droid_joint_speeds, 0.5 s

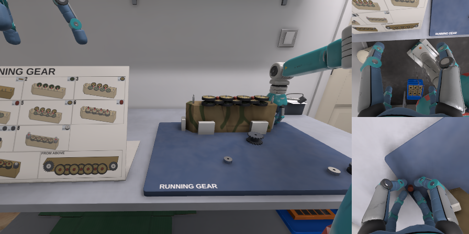R joints 21 81 -33 39 -84 75 76, 299 -790 828, 0 -1 -100, 46 89 -1, 24, tips 0 -19 123, 19 0 123, 0 19 123, -19 0 123. L joints 110 19 -71 75 -73 96 -10, 415 -51 1112, 0 0 -100, 0 -100 0, 126, tips 0 73 123, 73 0 123, 0 -73 123, -73 0 123. Torso joints 445. Base. Head -43 21. Camera 145 -63 1078, 68 -64 -36, -68 -73 0

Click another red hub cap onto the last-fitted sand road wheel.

[-0.02, 0.02, 0.01, 0.04, 0.01, 0.00, 0.02, 0.90, 0.000, 0.014, 0.000, -0.013, 0.000, -0.002, 0.000, -0.013, 0.000, 0.016, 0.000, 0.000, 0.00, 0.00, 0.00, 0.00, 0.00, 0.00, 0.00, 0.00, 0.000, 0.000, 0.000, 0.000, 0.000, 0.000, 0.000, 0.000, 0.000, 0.000, 0.000, 0.000, 0.000, 0.000, 0.000, 0.000, 0.00, 0.00]
